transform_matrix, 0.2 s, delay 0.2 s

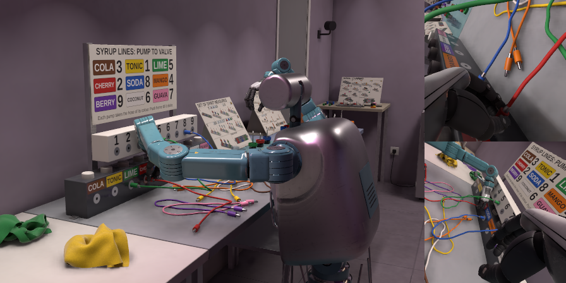R 422 -369 288, 9 17 -98, 57 80 19, 24, tips 15 27 124, 24 67 125, 6 66 125. L 657 92 62, 28 12 -95, 3 99 13, 9, tips 18 -37 124, 23 -61 126, 7 -60 125. Base. Camera -332 1569 520, 44 -88 -18, -90 -44 0
right matrix: -0.814 0.574 0.087 0.422 0.580 0.797 0.171 -0.369 0.029 0.189 -0.981 0.288; gripper: 0.024; thumb: 0.015 0.027 0.124; index: 0.024 0.067 0.125; middle: 0.006 0.066 0.125
left matrix: -0.959 0.034 0.280 0.657 0.070 0.990 0.119 0.092 -0.274 0.134 -0.952 0.062; gripper: 0.009; thumb: 0.018 -0.037 0.124; index: 0.023 -0.061 0.126; middle: 0.007 -0.060 0.125
base: 0.000 0.000 0.000

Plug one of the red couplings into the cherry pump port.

right matrix: -0.814 0.574 0.085 0.424 0.580 0.797 0.170 -0.368 0.030 0.188 -0.982 0.288; index: 0.023 0.066 0.126; middle: 0.006 0.067 0.126
left matrix: -0.956 0.010 0.293 0.667 0.050 0.990 0.131 0.099 -0.289 0.140 -0.947 0.060; gripper: 0.000; thumb: 0.019 -0.065 0.111; index: 0.021 -0.043 0.119; middle: 0.005 -0.044 0.118
